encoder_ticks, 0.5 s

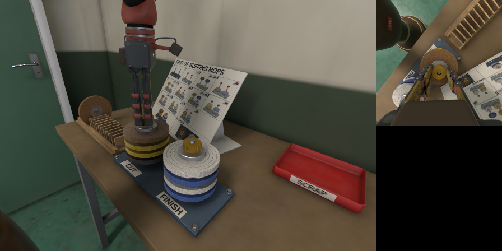R joints 15 0 33 105 1 41 -121, 484 -113 160, 0 1 -100, 96 28 0, 38. Torso joints 254. Base. Camera 87 -328 344, 87 21 -44, 25 -97 4
2214,2051,2426,3244,2060,2518,666,38,254,0,0,2048

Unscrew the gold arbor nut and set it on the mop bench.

2213,2047,2425,3243,2053,2523,155,28,254,0,0,2048
